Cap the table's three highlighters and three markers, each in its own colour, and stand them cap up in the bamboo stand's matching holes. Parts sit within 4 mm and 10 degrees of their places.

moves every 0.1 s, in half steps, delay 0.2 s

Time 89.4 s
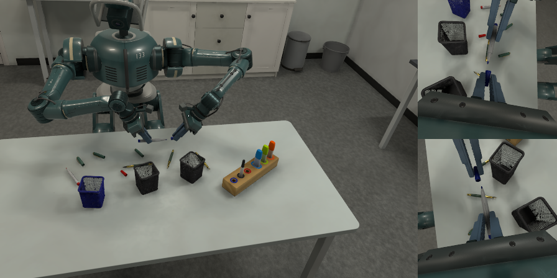C538 R459726524549587511522500402012e360698524 L482725529440579487478500598011e549668602

B500496501
B500491502
R497500499 B500489503
hold
hold
L503502501
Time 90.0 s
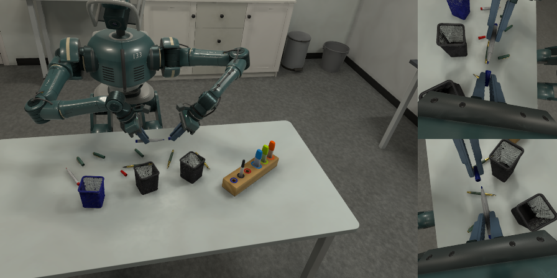C538 R456726523549587511522500402012e357698523 L479725529440579486478500598011e547668602

hold
hold
hold
R504500502500500500490 L496500498500500500490
R508500504 L491500494
R513500506 L487500494
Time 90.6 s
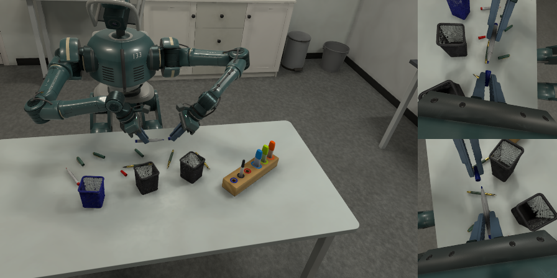C538 R456726523549587511522500402012e357698523 L479725529440579486478500598011e546668602

R516500506 L484500494
R518500505 L482500495
R519500504 L482500495
R518502502 L483500497
R517500503 L483500497
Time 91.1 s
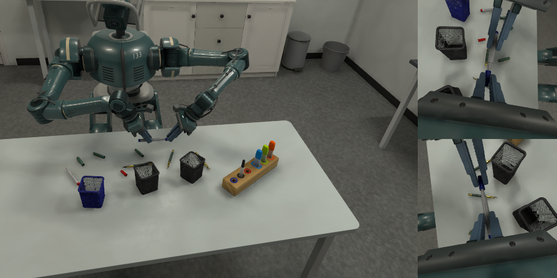C538 R460726525549587511522500402011e361697523 L475725528440579486478500598011e545667599

R517500503 L483498497
R519498507 L479496497
R519498507
hold
R514500507 L484498501
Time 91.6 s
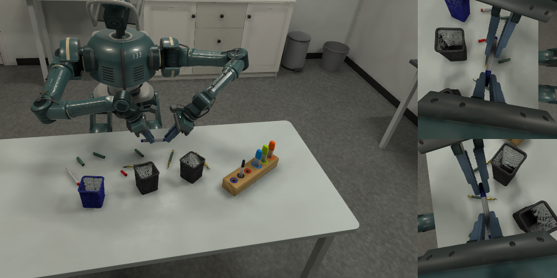C538 R461726525547588511522500402011e363697523 L474726527441580486477500597011e544666598

R509500506 L489498502
R502500503 L497498502
R498500501 L501498502
R497502499
hold
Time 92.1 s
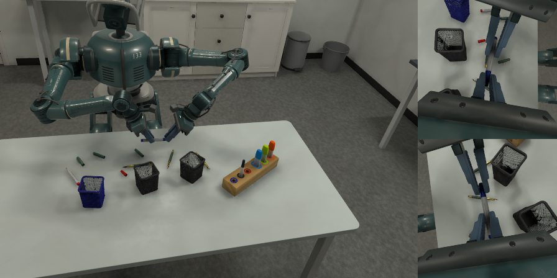C538 R461726525548587511522500403011e362697523 L474725527440579486478500598011e545667598

hold
R497500499 L503500501
R497500499500500500514 L503500501500500500504
hold
hold
hold
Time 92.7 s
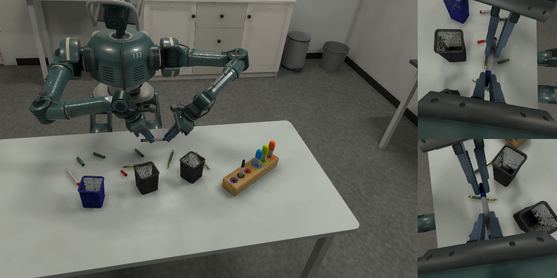C538 R461726525549586511523500403012e362697523 L474725527440579487478500598011e545667598

R497496499
R486474497
R467454493497496502500 L503498498499500498500
R426456489484470513500 L519490492497506488500
R389470485473440525500 L539482483492514474500
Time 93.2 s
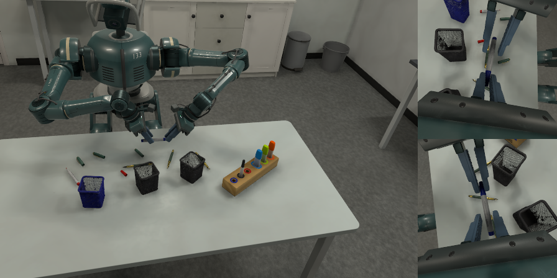C538 R460724525549586511522500403025e361697523 L474725527440579486478500598011e545667599

R370490486471418529500 L562472471489520459500e482458483
R369510487477410530500 L581468463486524447500e474450476
R371522487486408529500 L589466460487526441500e473450477
R373526486493408526500e446486512 L589466460489524440500e470452477
R377530488503410519500e439476517 L589468460492520441500
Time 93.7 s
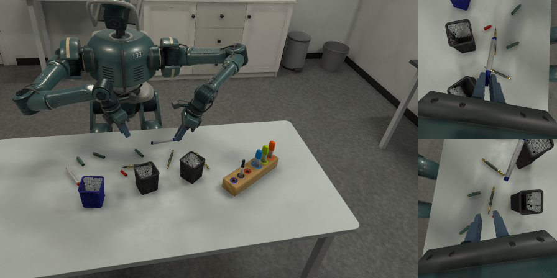C538 R429719520522597513576491435025e345688523 L489719521467593486496513599011e540657595

R382530490512416514500e438472519 L587470461492516441500e477476477
R392530490517424508500e446474519 L587474461493514440500
R408526492518434502500e454478521 L585476462494512441500e481490474
R429520494516452499500e465482516 L585478462494508441500e482498473
R455514497513468498500e479492512 L585484462496506443500e485508474
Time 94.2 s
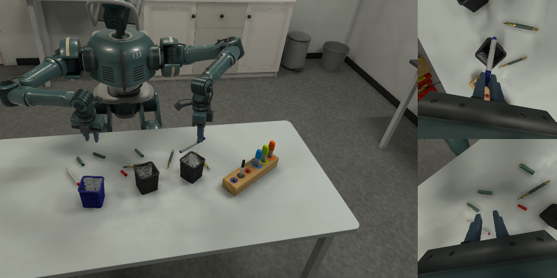C538 R402726517498597524600502499025e332683527 L510712512512598482519515597011e535651590

R479506497506484498500 L584488461496502443500e484510469
R493502497502494499500 L584496463497500445500e488520467
L582512464495498446500e490534463
R500502500 L576532466496496450500e492548462
L549544477497496466500e493544468
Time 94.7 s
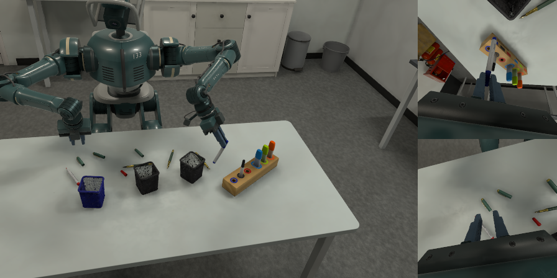C538 R391729516492595531597500526025e326681530 L533707502558579478528506596011e531653582

L524548489499498484500
L508538497
L502524499
L500510500500500500500
hold
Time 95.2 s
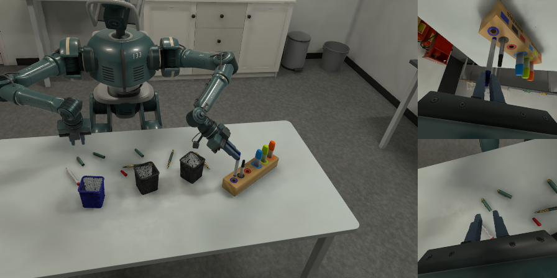C538 R391729516492595531597500526025e326681530 L544717497577561479527500596011e530662575

hold
L495506496
L493510493499500498500
L496512493
L498514497
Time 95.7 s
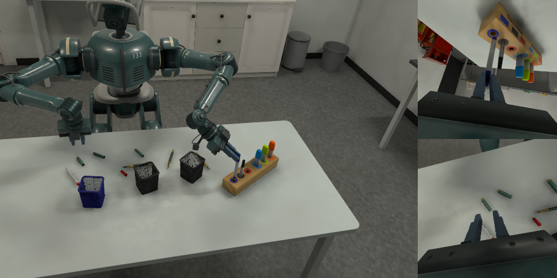C538 R391729516492595531597500526025e326681530 L544719496577561479527500596011e529663574

L499516498
L500516500
L500516500e504516499
L500516500e507524500
hold
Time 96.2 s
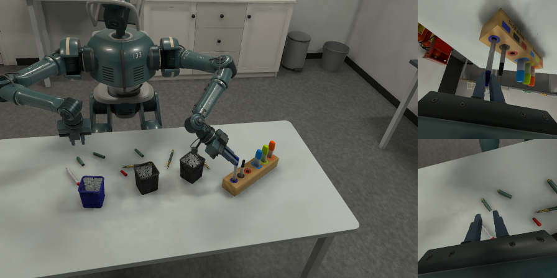C538 R391729516492595531597500526025e326681530 L543722495577560478527501596011e529665573

hold
hold
hold
L500514500500500500490
L500528500
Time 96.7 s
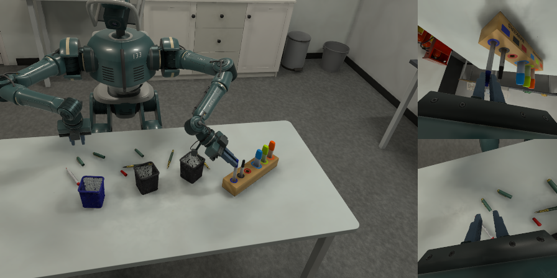C538 R391729516492595531597500526025e326681530 L543724495577560478527501596011e530668573

L500534500
L500528500500500500514
L500514500
hold
hold
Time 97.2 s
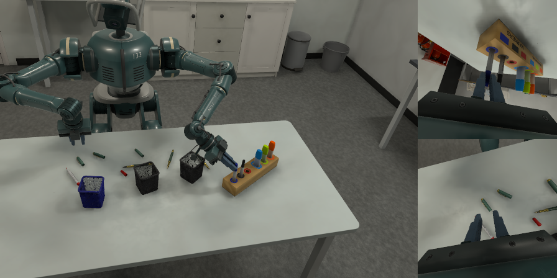C538 R391729516492595531597500526025e326681530 L543730495577560478527501596011e529671572

L497498502
L486486504
L474468508
L463440510e495466503
L461420509e492454506
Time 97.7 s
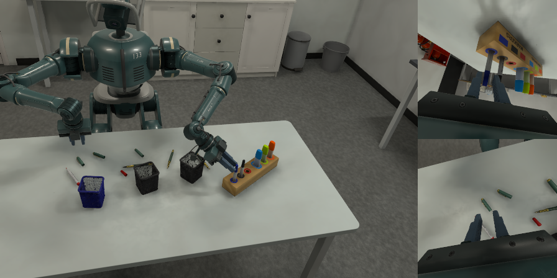C538 R391729516492595531597500526025e326681530 L542730496577560478526501596025e529671572

L469426508
L482448505
L494474502
hold
L500498500
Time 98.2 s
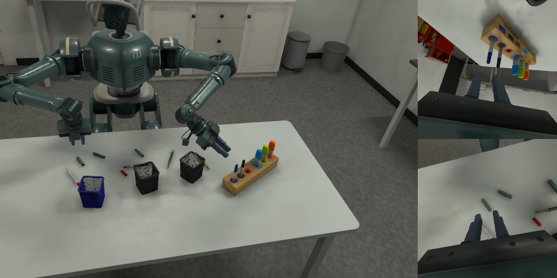C538 R390730516492595531597500526025e326681530 L534713498577560478527501596025e528662574

hold
hold
hold
B499498504
B497494515
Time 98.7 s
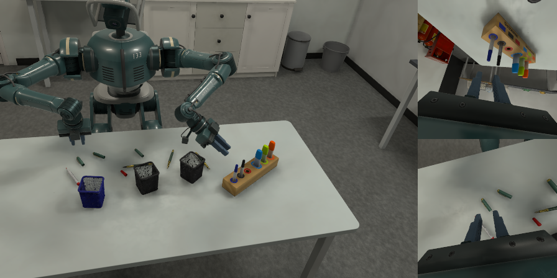C538 R391729516492595531597500526025e326681530 L534712498577560478527501596025e528662574

B494487531
B491480546
L500500500 B489474558
B488470567
B488468571
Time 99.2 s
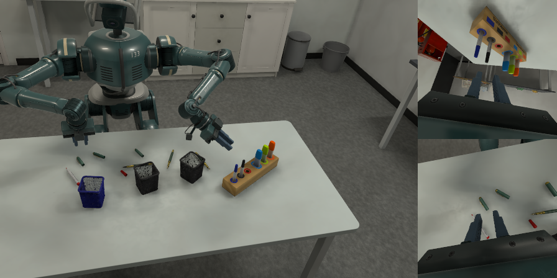C538 R394729516489595530594500534025e329681524 L539712509579560485519501598025e526662584

B488468571
B488471567
B489475559
B491480547
B494486532
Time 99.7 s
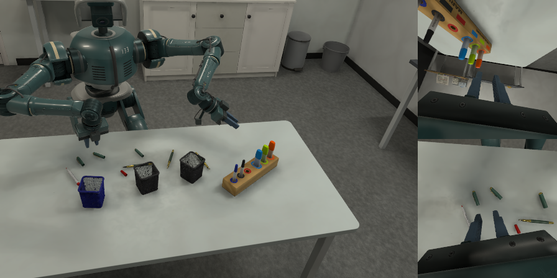C538 R405729516482595526581500558025e342681505 L546712549580560507491501600025e513662620

B497493516
hold
hold
hold
hold
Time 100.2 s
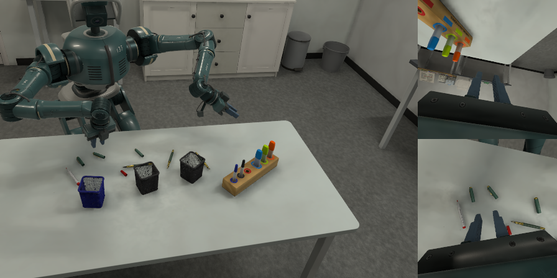C538 R409729516479595525576500565025e345681501 L546712561579560513483501599025e509662627

R489514483 L480506492513514501500
R477532465502500499500 L456514481529532504500
R461552445 L427522470548550504500
R451564430503500501500 L410528462561562505500e478484460
R445570421501500502500 L399532457565570504500e472482451
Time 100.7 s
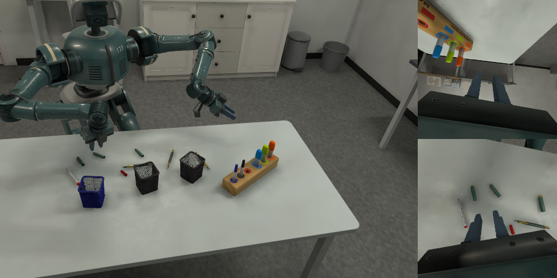C538 R406734511480595525577499564025e340684502 L540714558580560509498486599025e508661624

R447568425 L399532457567570503500e470486448
R459552443 L398532460568570501500e466488446
R474532465497498499500 L398532460568570501500e462492443
R489514483 L399532457567572499500e459492446
R497504495498500501500 L399532457564572496500e455494443
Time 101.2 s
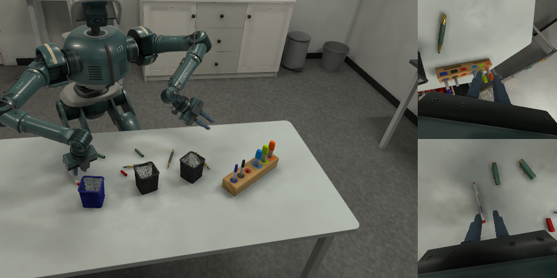C538 R394750494479594526577499564025e334689503 L514722547580560495552436556025e499657609

L400532458563572494500e452496446
L397532458563574494500e447498446
L397534458562576492500e444500448
L399532457560576489500
L397532458559576487500
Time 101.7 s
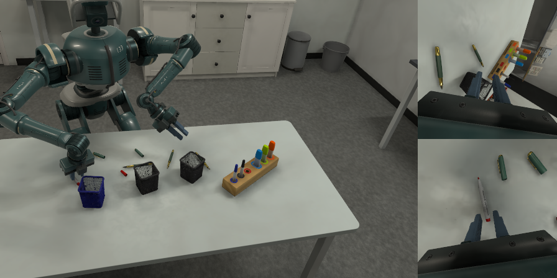C538 R393751492479594525576500565025e334689503 L487731535574564480558424472025e486656594

L397532458558578486500
L397532458554580483500
L396532456553580482500
L396532456552580480500e453536466
L397534458549582479500e468556471
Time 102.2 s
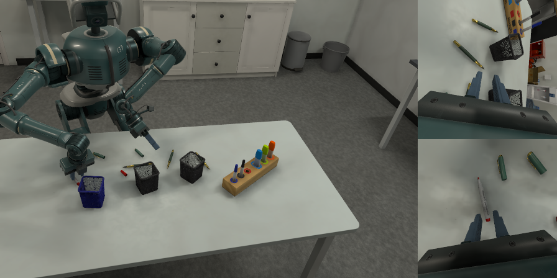C538 R393751492479595525576500565025e334689503 L462739525564569467512448415025e474659585

L404532461544578480500e476566475
L412528465538572482500e477564479
L433520472526556485500e478544486
L455514482517538489500e484532491
L479506490508520494500
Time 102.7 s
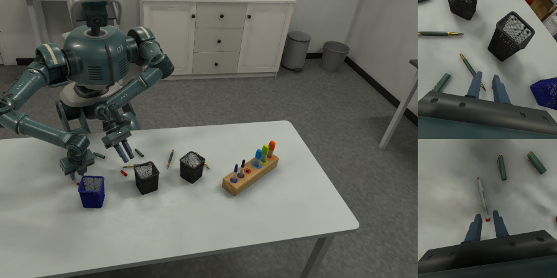C538 R393751492479595525576500565025e334689503 L434748513549576456439494421025e463674576

L493504497
hold
hold
R488508511 L511508488
R477516520500498500500 L518516476
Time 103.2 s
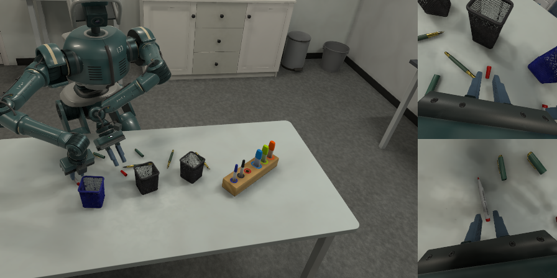C538 R393751492479595525576500565025e334689503 L430749512546576454429500429025e462677576

R476526518 L517526474e506530501
R484532513 L511534483e506542498
R493534507e492508503 L507534493e503538501
R498528501 L502528499
L500516500
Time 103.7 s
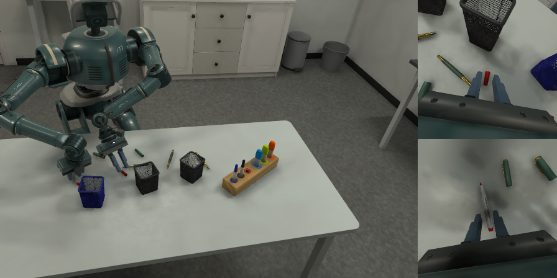C538 R388756496479595525576500565025e329691504 L433754507546577455429500429025e462683576

R500504500
hold
R500504500500500500475 L500504500500502500475
hold
hold
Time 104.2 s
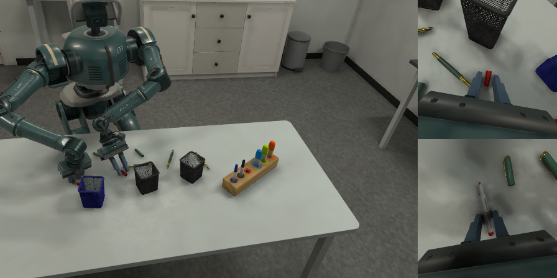C538 R388759496479595525576500565025e330691504 L434757507546576454429500429025e462686576

hold
L499504498
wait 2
R495504496498500501506 L500478500501498502506
L504450502499490506500
L522440514496462519500
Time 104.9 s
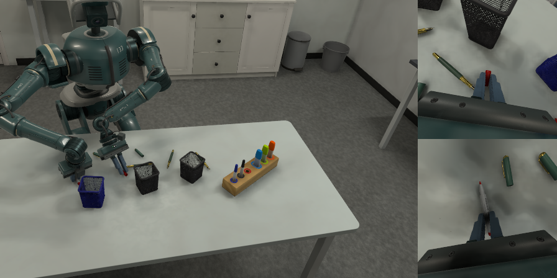C538 R389759496479595525576499566012e330691504 L434757507546576454429500430011e462686576

L538448525493432533500
L546460532491416540500
L547468534489412538500e541498518
Re500496500 L547476534490412536500e538500518
L546478532491410533500
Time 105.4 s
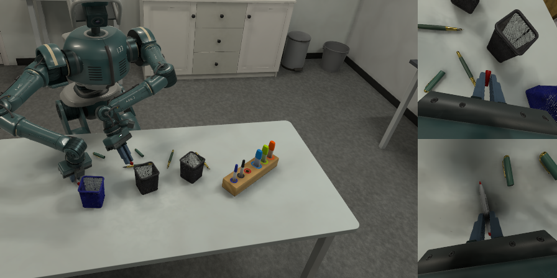C538 R389759496479595525576499566012e330691504 L441744513544585472474482405011e472682580

L544482533491410530500
R497500499 L546480532493410529500
R500476500 L546482532492410527500
R508450504497506499500 L546482532493408526500e546504532
R542434523489530498500 L544484533495408525500
